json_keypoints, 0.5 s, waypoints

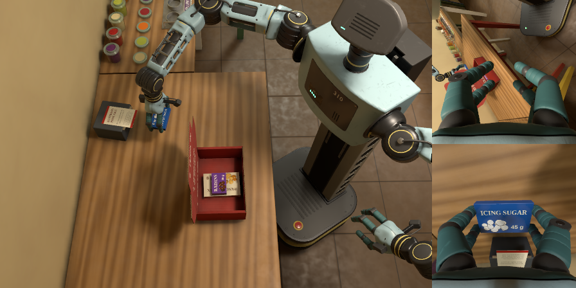R 526 -363 940, 1 -1 -100, 67 74 0, 84, tips 18 -50 132, 19 50 132, -19 51 132, -19 -50 132. L 229 332 1060, 0 -71 -70, 1 70 -71, 32, tips 18 24 131, 19 -24 131, -19 -24 131, -19 25 131. Base. Camera 728 404 2184, -23 -40 -89, -85 53 -3
{"right": {"points": [524.3, -362.3, 1060.1, 490.7, -401.7, 939.9, 560.5, -324.2, 940.3], "thumb": [18.5, -50.3, 131.6], "index": [18.6, 50.2, 131.9], "middle": [-18.6, 50.6, 131.8], "ring": [-18.6, -50.1, 131.6]}, "left": {"points": [229.5, 417.5, 1144.9, 229.5, 350.7, 1041.9, 229.2, 313.8, 1079.1], "thumb": [18.2, 24.3, 131.1], "index": [18.6, -24.3, 131.2], "middle": [-18.6, -24.2, 130.9], "ring": [-18.6, 24.7, 130.9]}, "base": [0.0, 0.0, 0.000]}

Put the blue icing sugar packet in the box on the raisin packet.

{"right": {"points": [391.2, -296.0, 1108.8, 364.3, -331.8, 988.9, 418.4, -260.7, 988.8], "thumb": [18.5, -43.3, 132.1], "index": [18.6, 38.0, 132.6], "middle": [-18.6, 37.7, 132.8], "ring": [-18.6, -36.4, 132.3]}, "left": {"points": [229.7, 417.2, 1145.8, 229.0, 350.9, 1042.4, 228.8, 314.2, 1078.9], "thumb": [18.2, 23.6, 130.6], "index": [18.6, -24.5, 131.2], "middle": [-18.6, -23.1, 130.5], "ring": [-18.6, 24.3, 131.0]}, "base": [0.1, 0.0, 0.000]}
